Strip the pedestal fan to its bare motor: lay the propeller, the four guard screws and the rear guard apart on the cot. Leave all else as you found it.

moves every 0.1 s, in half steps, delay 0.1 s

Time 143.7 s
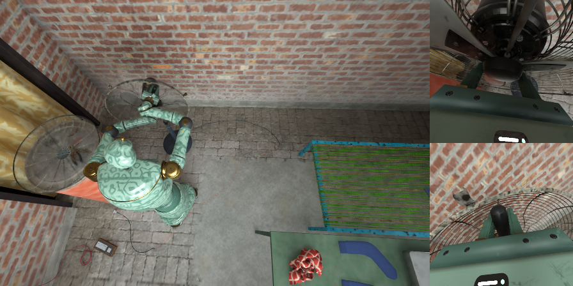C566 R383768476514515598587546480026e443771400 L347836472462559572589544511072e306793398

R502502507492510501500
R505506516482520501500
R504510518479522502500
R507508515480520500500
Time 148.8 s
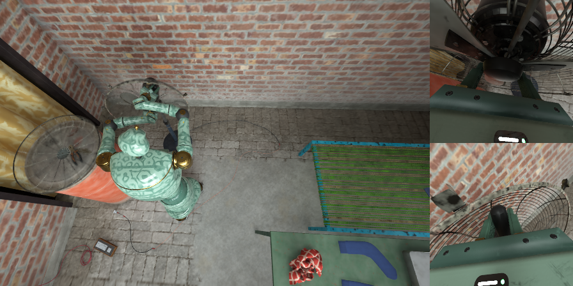C566 R383772480530531590581542459026e436772418 L347836472462559571589544511072e300794412

R485498484 L486498485 B508493500
R486498485 L489498487 B506494500
R490500490 L491498491 B505496500
R493500493 L495498494 B503497500
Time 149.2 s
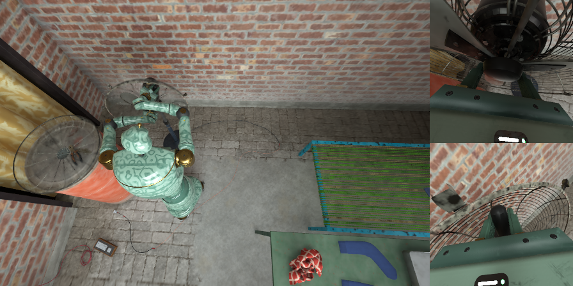C566 R383772480530531590581541459026e436773421 L347836472462559571589544511072e299794414

R495500496 L495498496 B502498500
hold
hold
R500498500500500500500 L498500499
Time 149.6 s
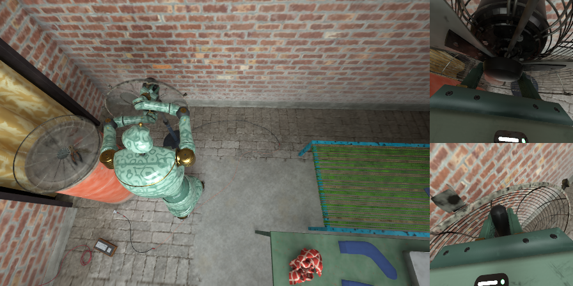C566 R383772480530531590581541459026e436773421 L347836472462559571589544511072e299794414

hold
R503498500
hold
hold
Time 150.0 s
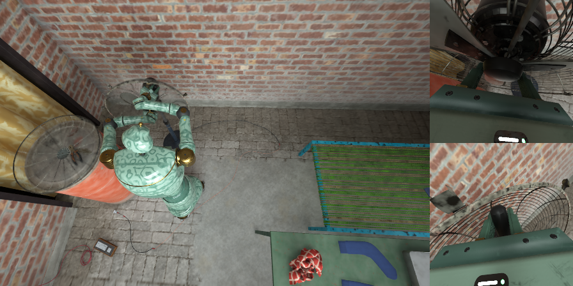C566 R383772480530531590581541459026e437773421 L347836472462559571589544511072e299794414

hold
R501496498
R501494498
hold
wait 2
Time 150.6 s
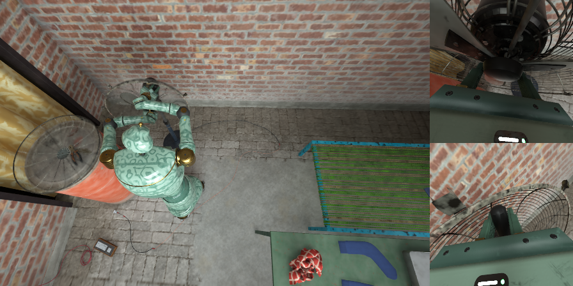C566 R384772480530531590581541459026e437773421 L347836472462559572589544511072e299794414

R498500499
R498502499
R498504499
R497504498
R497502498
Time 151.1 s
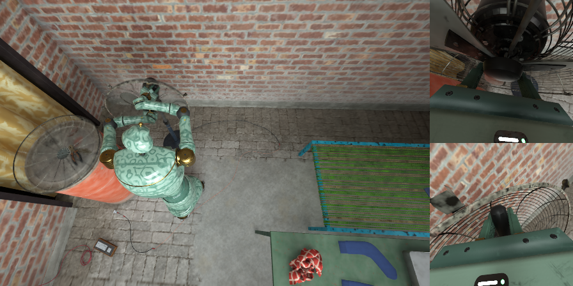C566 R383773480530531590581541459026e436773421 L347836472462559572589544511072e299794414

hold
R498500499
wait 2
R496498499506490499500
R494498501510478500500
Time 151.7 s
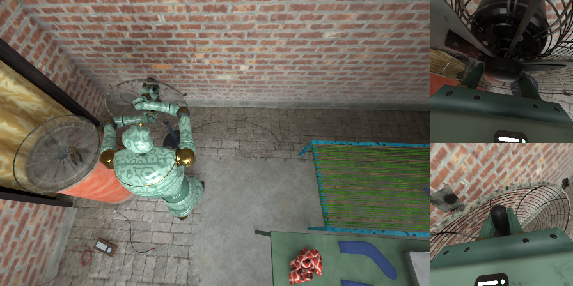C566 R383773480529531591582542460026e436773421 L347836472462559572589544511072e299794414

R494498501513474499500
R496498499513474499500
R493498500513474499500
R493498500511476498500
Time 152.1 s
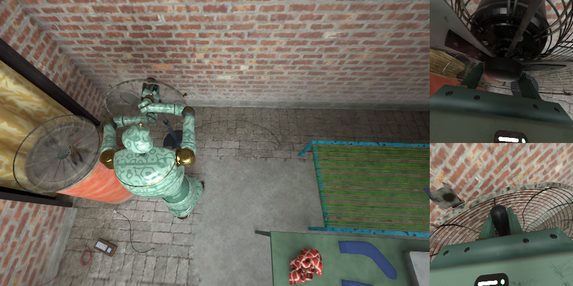C566 R382772481510521597587546481026e448773422 L347836472462559572589544511072e299794414

R494500498507484498500
R495500496504490498500
hold
hold
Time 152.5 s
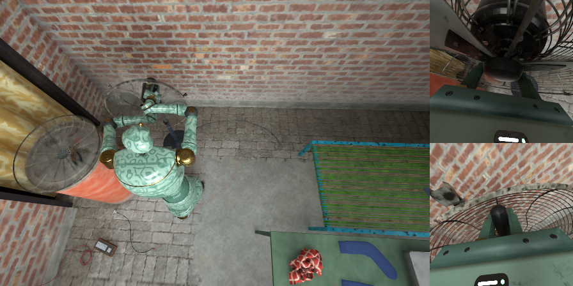C566 R382772481505518598588546487026e450772422 L347836472462559572589544511072e299794414

R500502500496508499500
R503502500488520499500
R501502498487526498500
R502502497488526499500
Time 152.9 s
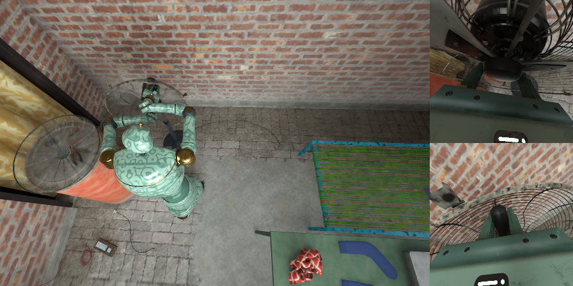C566 R382772481517525595586544473026e444773422 L347836472462559572589544511072e299794414

R502502497493516500500
R501500498497506500500
hold
hold
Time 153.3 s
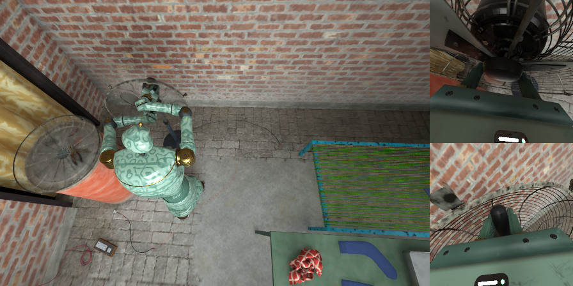C566 R383773481524528593584543466026e440774422 L347836472462559572589544511072e299794414

R500498500
R500498500502498501500
hold
R499498502
hold
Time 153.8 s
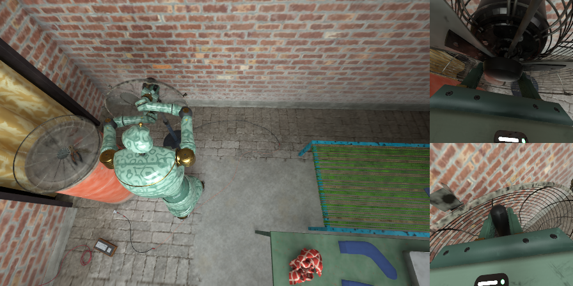C566 R383773481523527593584543467026e441774422 L347836472462559572589544511072e299794414

hold
hold
R500500497
hold
R498500499
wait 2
R497500498504492501500
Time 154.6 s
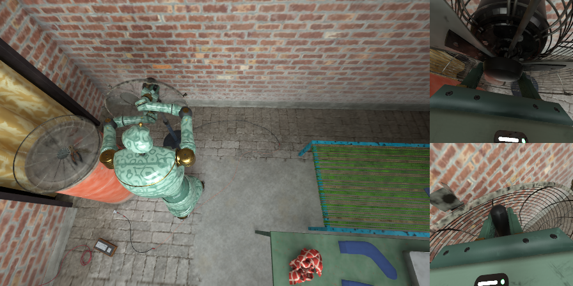C566 R383773481523527593584543467026e440774422 L347836472462559572589544511072e299794414

R494500498507484500500
R494500498510480500500
R494500498507480500500
R497500498504488501500
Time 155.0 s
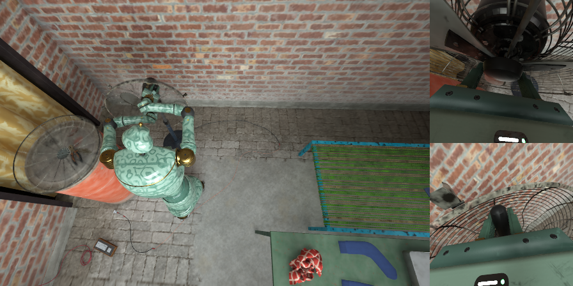C566 R382772481513521597587545478026e447773422 L347836472462559572589544511072e299794414

hold
hold
L500498500500500500516
hold
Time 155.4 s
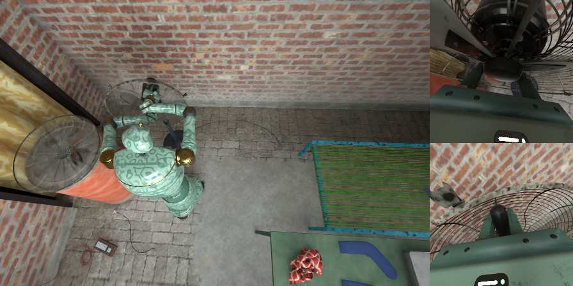C566 R382772481510520597587546481026e447773422 L347836472462559572589544511080e299794414

hold
hold
L500498497
L502496487
L506494475
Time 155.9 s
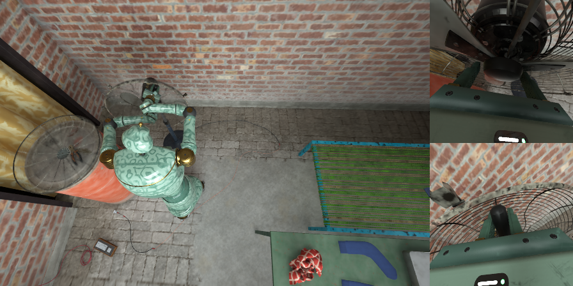C566 R382772481510520597587545481026e447773422 L347836471462559572589544510088e299794414

L507494470
L508494471
L513494475501498496500
L519496481503498490500
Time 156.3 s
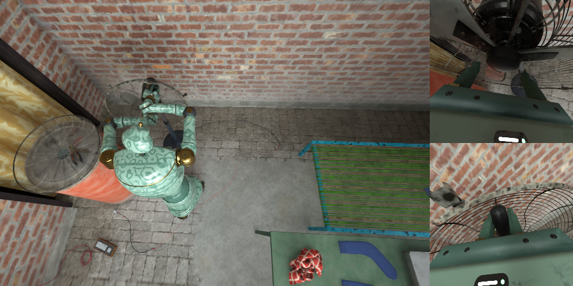C566 R382772481510520597587545481026e447773422 L350835465463559572590543511088e299794414

L525498486505498479500
L531500491508498469500
L536504494509498464500
L538504498509498464500
